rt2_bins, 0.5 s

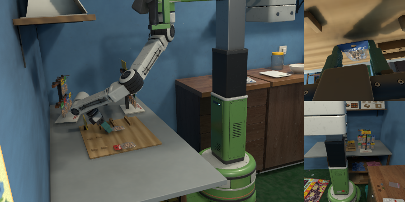R 676 -20 838, -56 -1 -83, 2 -100 0, 52. Base. Camera 899 1550 1459, -29 -91 -29, -95 31 -6

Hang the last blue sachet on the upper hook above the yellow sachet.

0 117 103 207 122 76 122 119 128 128 128
